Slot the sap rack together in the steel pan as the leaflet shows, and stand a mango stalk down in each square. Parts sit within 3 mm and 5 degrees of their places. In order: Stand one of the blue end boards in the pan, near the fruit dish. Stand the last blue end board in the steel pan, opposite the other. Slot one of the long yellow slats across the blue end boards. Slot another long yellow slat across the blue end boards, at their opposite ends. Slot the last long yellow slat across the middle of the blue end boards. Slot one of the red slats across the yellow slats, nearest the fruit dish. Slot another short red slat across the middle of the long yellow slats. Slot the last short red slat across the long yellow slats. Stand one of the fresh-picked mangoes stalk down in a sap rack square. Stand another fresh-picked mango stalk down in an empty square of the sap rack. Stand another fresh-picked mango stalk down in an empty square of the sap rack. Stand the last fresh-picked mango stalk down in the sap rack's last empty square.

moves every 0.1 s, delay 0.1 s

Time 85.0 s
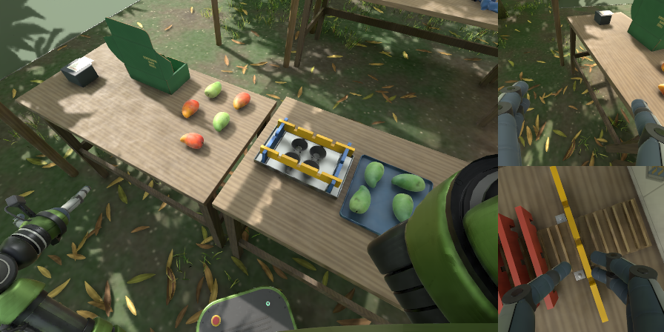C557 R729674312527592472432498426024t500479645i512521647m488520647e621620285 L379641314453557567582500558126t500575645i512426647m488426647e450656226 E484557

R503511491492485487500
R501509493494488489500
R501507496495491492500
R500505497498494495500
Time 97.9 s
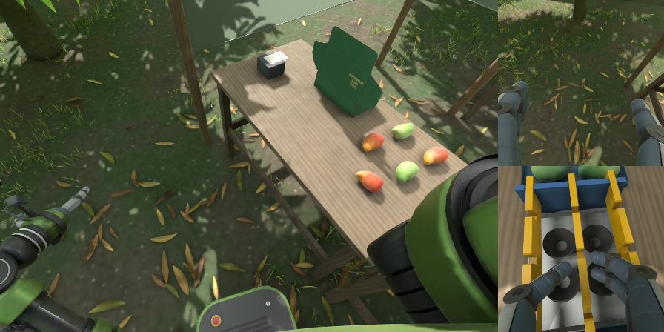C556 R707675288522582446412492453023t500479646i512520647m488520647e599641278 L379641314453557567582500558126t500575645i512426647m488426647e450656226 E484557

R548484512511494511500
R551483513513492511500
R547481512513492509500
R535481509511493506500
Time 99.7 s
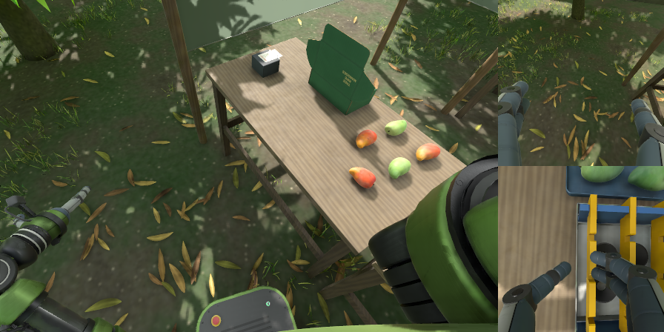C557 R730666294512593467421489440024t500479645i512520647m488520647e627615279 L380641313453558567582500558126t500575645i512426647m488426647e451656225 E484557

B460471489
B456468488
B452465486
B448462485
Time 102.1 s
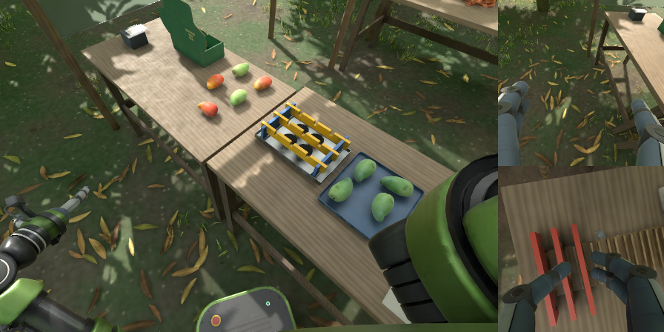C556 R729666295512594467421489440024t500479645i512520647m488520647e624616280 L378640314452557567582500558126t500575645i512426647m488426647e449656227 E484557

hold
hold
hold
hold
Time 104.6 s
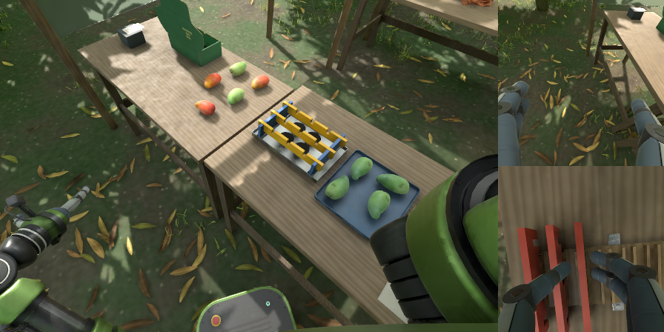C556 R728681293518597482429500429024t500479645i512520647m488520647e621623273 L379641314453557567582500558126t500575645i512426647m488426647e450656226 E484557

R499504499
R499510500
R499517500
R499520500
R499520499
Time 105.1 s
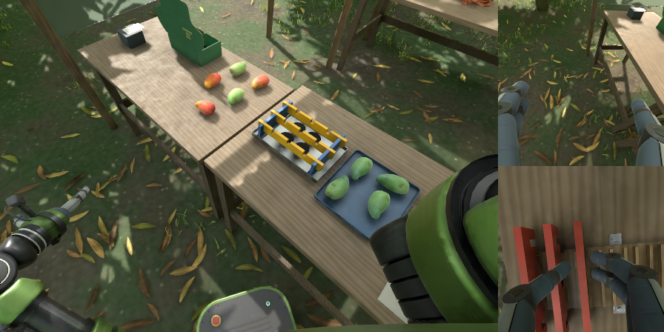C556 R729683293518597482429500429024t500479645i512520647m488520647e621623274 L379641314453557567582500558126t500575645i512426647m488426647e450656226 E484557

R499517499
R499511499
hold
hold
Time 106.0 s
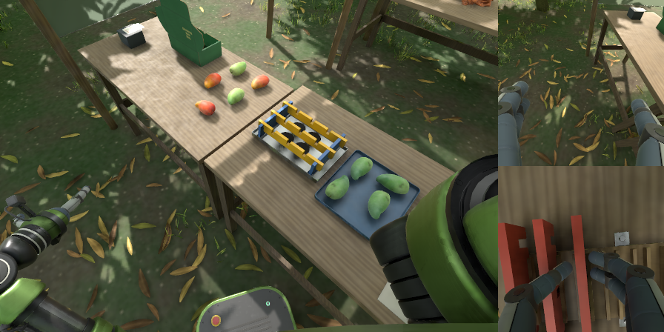C556 R729690293518597482429500429018t500481646i512517647m488518647e622622274 L379641314453557567582500558126t500575645i512426647m488426647e450656226 E484557

Rt500505500i500494500m500495500
R499500499t500505500i500494500m500495500
Rt500500499i500499499m500495500
Rt500505498i500495498m500497499
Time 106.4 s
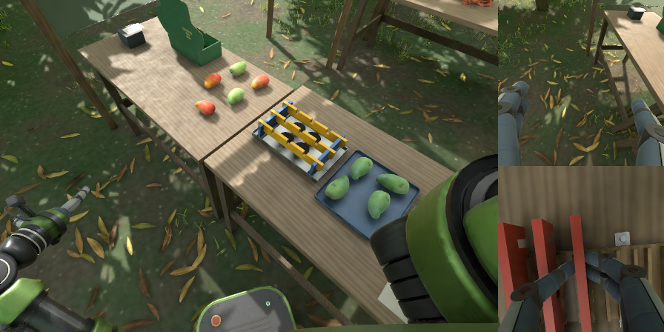C556 R729691293518597482429500429009t500486646i512512648m488513647e622622274 L379641314453557567582500558126t500575645i512426647m488426647e450656226 E484557

Rt500515493i500488494m500490495
Rt500523488i500482491m500484492
R500498500t500525486i500480490m500482491
R499496500t500524488
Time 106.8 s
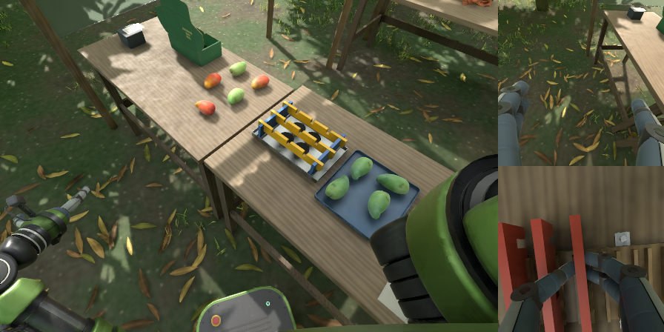C556 R728691293518597482429500429006t500488644i512511646m488511646e622621274 L379641314453557567582500558126t500575645i512426647m488426647e450656226 E484557

R499491500t500523488
R499484500
R499475502
R498467508500500500500
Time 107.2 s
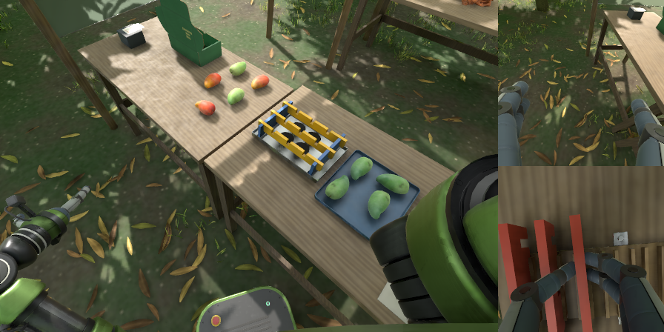C556 R728688293518597482429500429005t500488644i512511646m488511646e622622274 L379641314453557567582500558126t500575645i512426647m488426647e450656226 E484557

R493462522499499502500
R487461537498498503500
R479464550498497504500
R473471557498495505500
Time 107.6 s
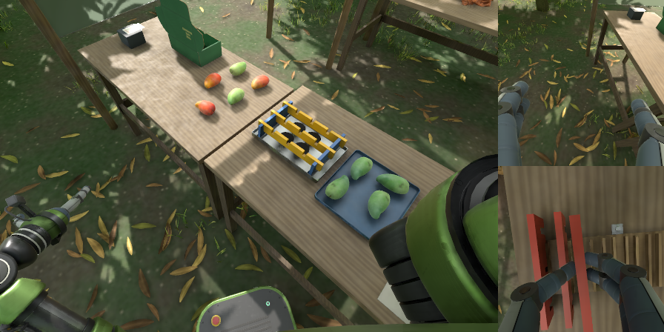C556 R726676301517597481430498428005t500488644i512511646m488511646e621622277 L379641314453557567582500558126t500575645i512426647m488426647e450656226 E484557

R467477559498493505500
R463481558498491504500
R459483556498490504500
R456485554498489503500
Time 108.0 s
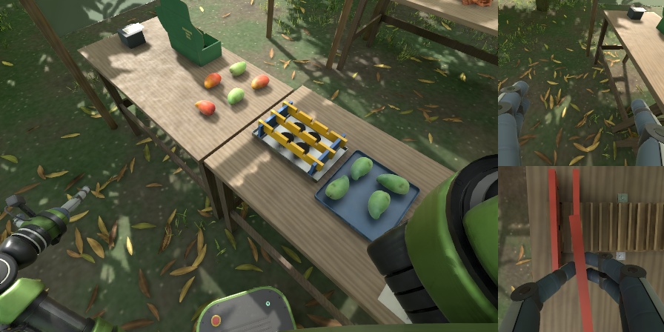C557 R717670318514597479435493424005t500488644i512511646m488511646e618623285 L379641314453557567582500558126t500575645i512426647m488426647e450656226 E484557

R454486552498488503500
R451488550498487502500
R449488548499486502500
R447488547499485502500
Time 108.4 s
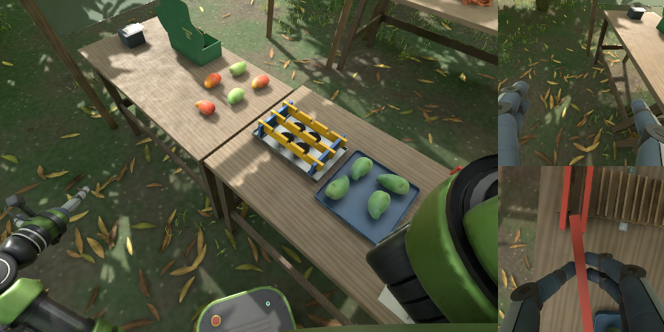C557 R701665339514597479448489415005t500488644i512511646m488511646e611626292 L379641314453557567582500558126t500575645i512426647m488426647e450656226 E484557

R445489545499484502500
R444490543499484501500
R443491541499484501500
R442490540500483501500
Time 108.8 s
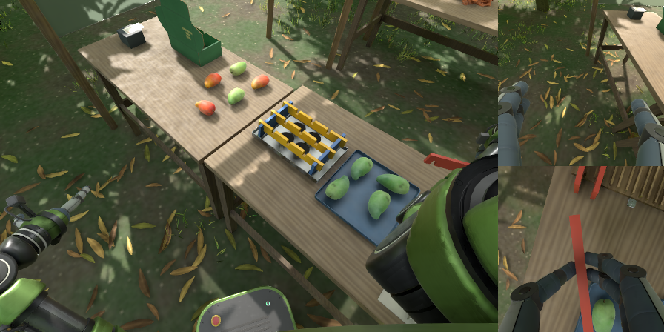C557 R683662354517597480464487407005t500488644i512511646m488511646e603630298 L379641313453557567582500558126t500575645i512426647m488426647e450656226 E484557

R440490538500483501500t500522489m500481491
R439490537500482501500
R438492535500482501500
R438492534500481501500
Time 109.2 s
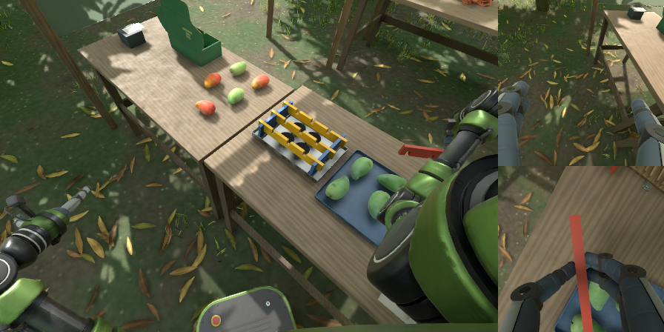C557 R663659368520597483484486402005t500488644i512511646m488511646e594634302 L379641313453557567582500558126t500575645i512426647m488426647e450656226 E484557

R437493532500481500500
R436493531501481500500
R435493530501481500500
R435494528501481501500
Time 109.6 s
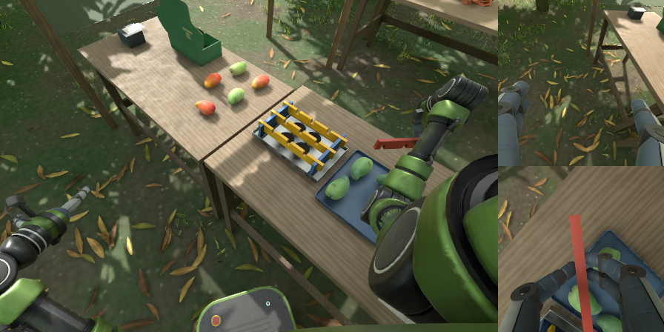C557 R643657379523597488505487401005t500488644i512511646m488511646e586637305 L379641313453557567582500558126t500575645i512426647m488426647e451656225 E484557

R434494527501480501500
R433496526502480501500
R433497524502480501500
R432498523502480501500
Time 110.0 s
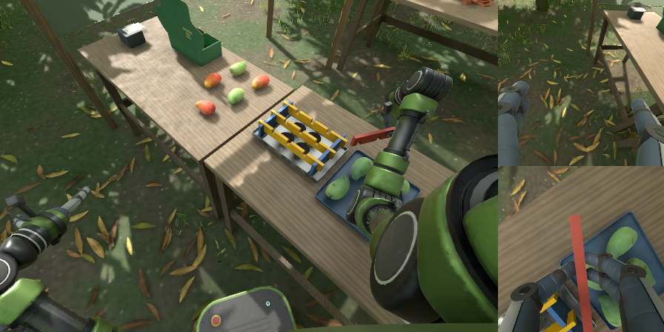C557 R624656388525597494525488404005t500488644i512511646m488511646e578639307 L379641313453557567582500558126t500575645i512426647m488426647e451656225 E484557

R433499522502479501500
R432502521502479501500
R432506519503479501500
R433510517503480502500
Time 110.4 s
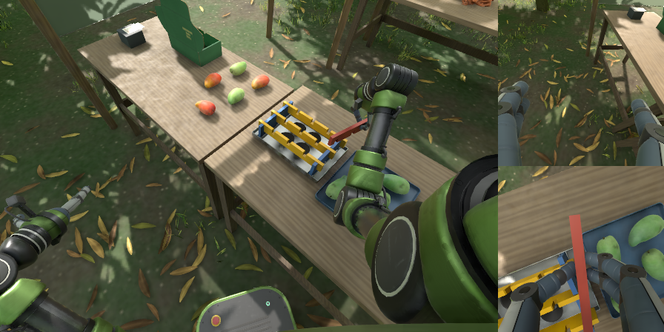C557 R602656396525597502547490412005t500488644i512511646m488511646e570640308 L379641313453557567582500558126t500575645i512426647m488426647e451656225 E484557

R439517514503482502500
R448523511502484502500
R464525506502489501500
R479521503501493501500
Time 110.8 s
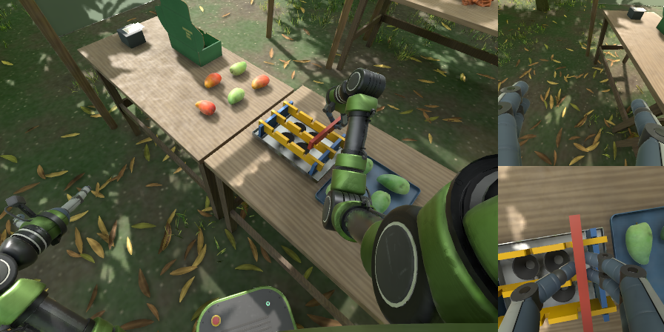C557 R581661402522597510565493424005t500488644i512511646m488511646e563642307 L379641313453557567582500558126t500575645i512426647m488426647e451656225 E484557

R492514501
hold
hold
Rm500480490
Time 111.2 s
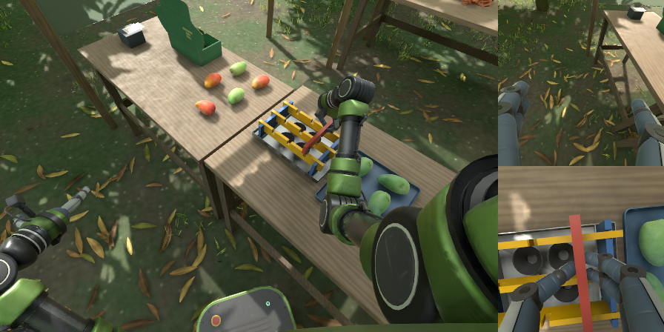C557 R576667404521597512570494428005t500488644i512511646m488511646e561644305 L379641313453557567582500558126t500575645i512426647m488426647e451656225 E484557

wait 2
R500503498501501500500
R501508498
R501514499
R501516499500501500500
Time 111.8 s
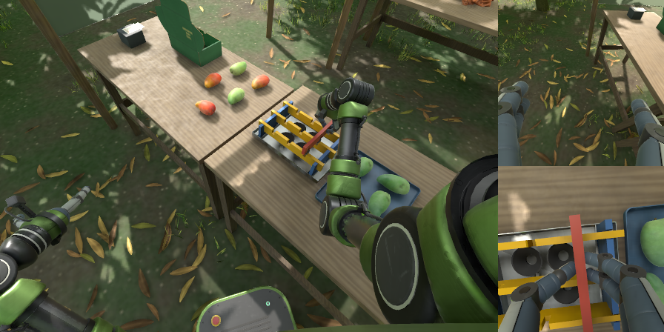C557 R576669403521597513569494428005t500488644i512511646m488511646e560644305 L379641313453557567582500558126t500575645i512426647m488426647e451656225 E484557

R500518499
R500518499
R500517499
R500516499
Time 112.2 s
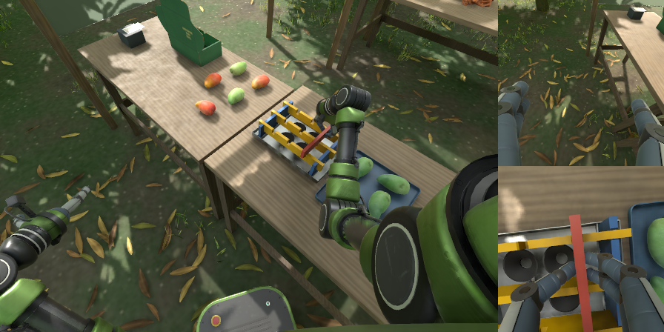C557 R576675404521597512568494427005t500488644i512511646m488511646e560645303 L379641313453557567582500558126t500575645i512426647m488426647e451656225 E484557

R500514498
R500512499
R500511499
R500509499
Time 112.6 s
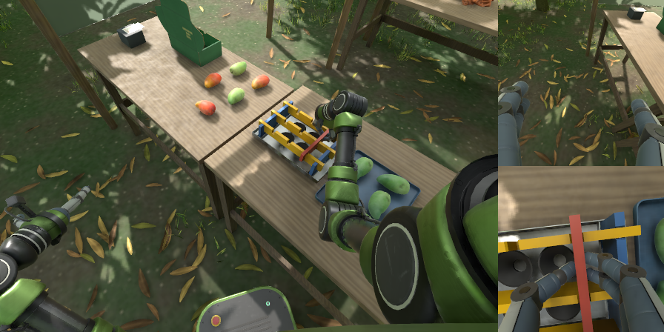C557 R576679403521597512568494427005t500488644i512511646m488511646e560646302 L379641313453557567582500558126t500575645i512426647m488426647e451656225 E484557

hold
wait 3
Rt500511495i500490496m500489495
Rt500501500i500499500m500499500
R500498499t500499500i500501500m500501500
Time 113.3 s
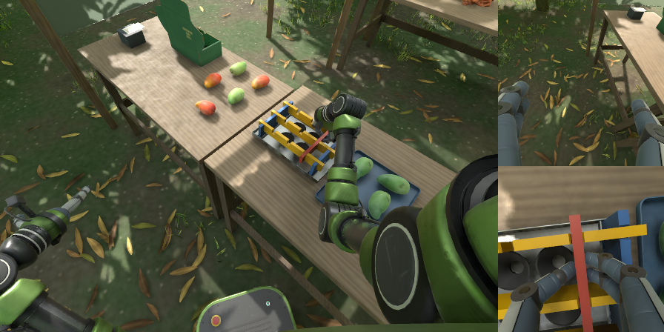C557 R576682404521597512568494427007t500487645i512511647m488512646e560646301 L379641313453557567582500558126t500575645i512426647m488426647e451656225 E484557

R500497499t500498500i500503500m500503500
R500492499t500497500i500503500m500504500
R500486499t500493500i500508500m500507500
R502479498500501500500t500493500
R506474497499502500500t500496501
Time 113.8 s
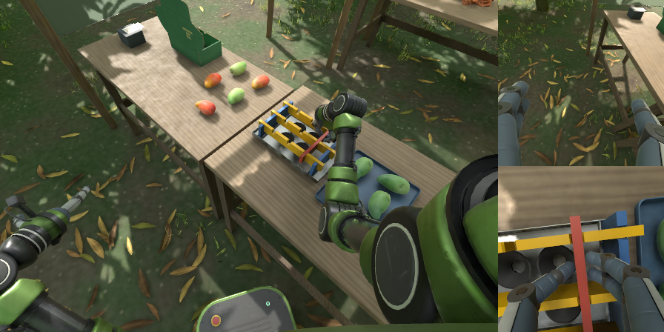C557 R576680403521597512568494427015t500483645i512515647m488516647e560646301 L379641313453557567582500558126t500575645i512426647m488426647e451656225 E484557

R521475491498507500500
R537478486496513499500
R552485479495518499500
R559489476495521499500
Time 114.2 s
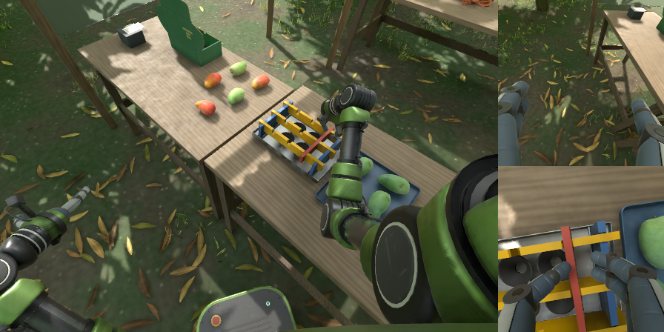C557 R582672401522597509564493423024t500479646i512521647m488520647e562645303 L379641313453557567582500558126t500575645i512426647m488426647e451656225 E484557

R563493474495522499500
R564496473495523499500
R564497472495523499500
R564499471495523499500
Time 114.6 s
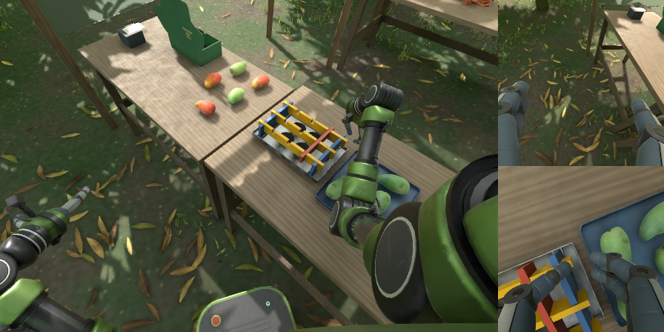C557 R602670393523597498543488411024t500479646i512521647m488520647e568644303 L379641313453557567582500558126t500575645i512426647m488426647e451656225 E484557

R563499471495522500500
R563500470496521500500
R563500470497521500500
R562501469498521500500
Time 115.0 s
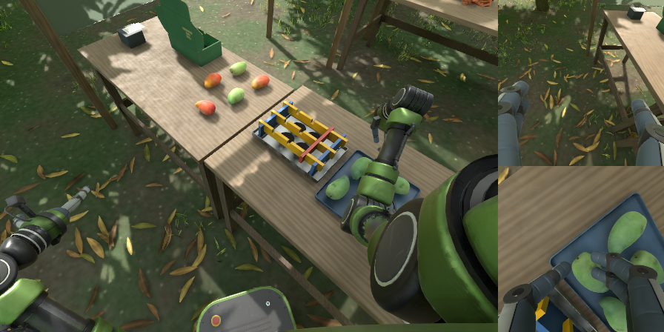C557 R620670385521597488522483404024t500479646i512521647m488520647e575642303 L379641313453557567582500558126t500575645i512426647m488426647e451656225 E484557

R562501468498521500500
R562501467498521500500
R562501467499520500500
R561502466499520500500
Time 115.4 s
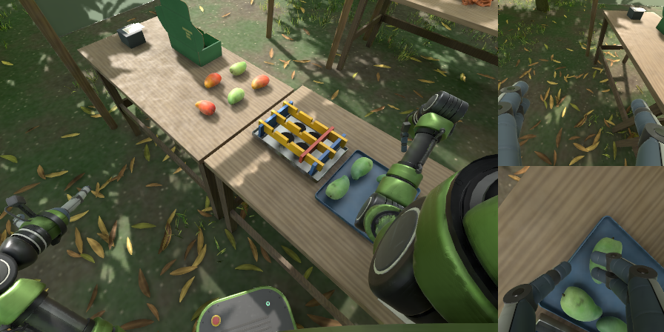C557 R644670373516597479495480402024t500479646i512521647m488520647e584639302 L379641313453557567582500558126t500575645i512426647m488426647e451656226 E484557

R560502465500520500500
R560502464500519499500
R559503463501519499500
R559503463501518499500
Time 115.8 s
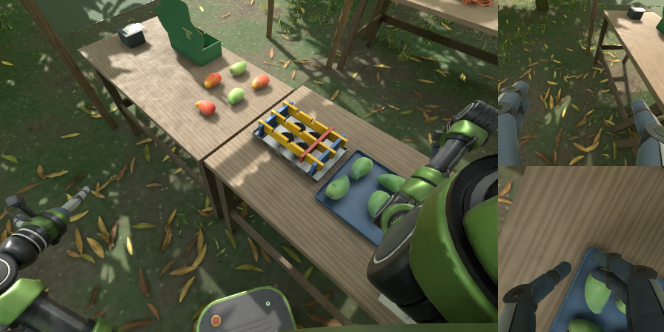C557 R664672362510596475473479406024t500479646i512521647m488520647e593636300 L379641313453557567582500558126t500575645i512426647m488426647e450656226 E484557

R558503462501517498500
R558502461502517498500
R557503459502516497500
R556504458503515496500
